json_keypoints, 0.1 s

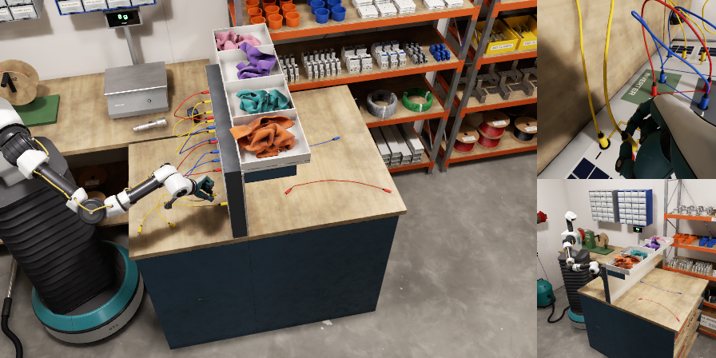R 549 -570 122, 56 -48 -68, 44 86 -24, 1, tips 17 36 105, 19 57 108, 6 46 62, -10 44 56, -22 42 51. Base. Camera -93 -1794 1691, 41 54 -73, 78 -63 -3
{"arm": {"points": [482.0, -512.4, 202.9, 544.7, -578.5, 124.2, 553.8, -560.8, 119.2], "thumb": [17.3, 35.8, 105.1], "index": [19.1, 57.2, 108.0], "middle": [6.4, 45.5, 62.1], "ring": [-9.9, 43.6, 55.9], "little": [-22.3, 41.9, 51.0]}, "base": [0.0, 0.0, 0.000]}

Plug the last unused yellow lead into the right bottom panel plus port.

{"arm": {"points": [492.7, -513.0, 197.0, 554.3, -580.8, 118.9, 563.4, -563.7, 113.8], "thumb": [21.7, 58.9, 90.1], "index": [23.6, 35.7, 91.5], "middle": [6.4, 45.3, 61.8], "ring": [-10.0, 43.7, 55.9], "little": [-21.4, 41.2, 50.7]}}
